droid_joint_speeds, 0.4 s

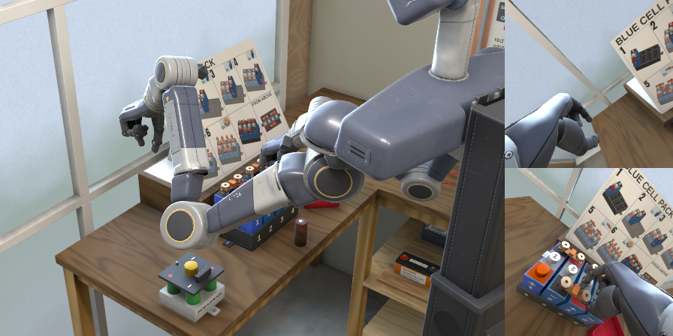R joints 4 32 -45 98 6 -87 29, 492 13 145, 0 0 -100, 96 28 0, 4, tips 2 34 124, 31 60 125, 7 45 70, -10 42 62, -21 41 56. L joints 45 63 -38 96 33 -105 24, 547 334 323, 0 0 -100, -97 -26 0, 14, tips 15 -26 125, 15 -67 125, 6 -44 74, -10 -40 66, -22 -39 59. Torso joints 632. Base. Camera -666 954 1085, 68 -51 -52, -60 -80 1

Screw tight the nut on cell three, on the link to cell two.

[0.00, 0.00, 0.00, 0.00, 0.00, 0.00, 0.00, 1.00, 0.027, 0.013, -0.002, -0.011, -0.018, -0.008, 0.000, 0.000, 0.000, 0.000, 0.000, 0.000, 0.000, 0.000, 0.000, 0.00, 0.00, 0.00, 0.01, 0.00, 0.00, 0.00, 0.86, 0.000, 0.000, 0.000, 0.000, 0.000, 0.000, 0.000, 0.000, 0.000, 0.000, 0.000, 0.000, 0.000, 0.000, 0.000, 0.000, 0.000, 0.000, 0.000]
